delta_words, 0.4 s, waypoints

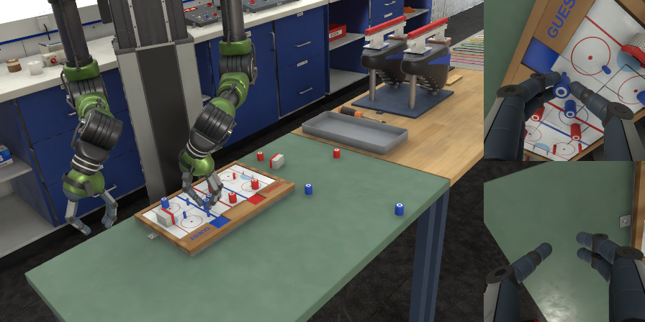R -412 591 894, 0 100 0, 82 0 57, 31, tips 0 -25 146, 12 23 147, -12 24 147. L -163 628 1013, 6 100 -1, -95 6 31, 12, tips 0 14 145, 12 -13 146, -12 -16 147. Base. Camera 693, -5 46 89, 99 10 0

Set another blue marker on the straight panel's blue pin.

R open 1t500500500i500500500m500501500 L down 7 near 2 tipaway 1 tipright 1 close 12t500492497i500504499m500509497 B500500500
